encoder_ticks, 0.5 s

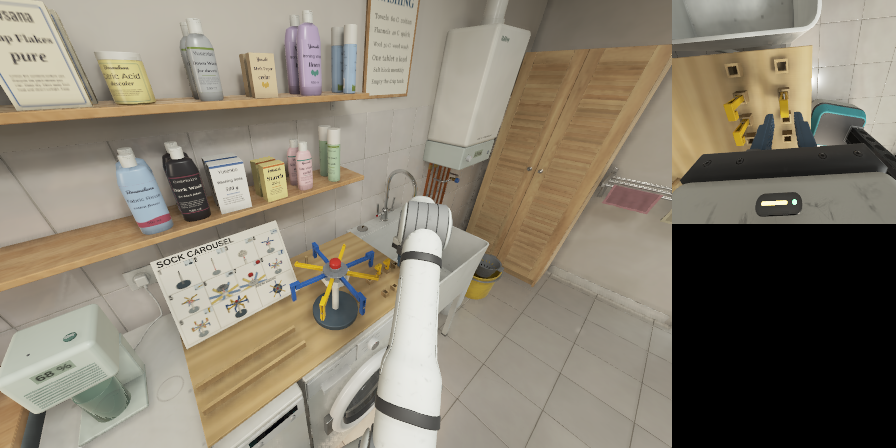R joints 40 51 71 0 58 35, 577 -428 1007, 0 0 -100, -97 -26 0, 28. Torso joints 604. Base. Camera 6 115 1658, 78 -34 -52, -40 -92 0
2499,2632,2853,2048,2704,2451,28,604,0,0,2048

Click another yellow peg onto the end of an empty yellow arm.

2499,2660,2862,2048,2667,2456,28,604,0,0,2048
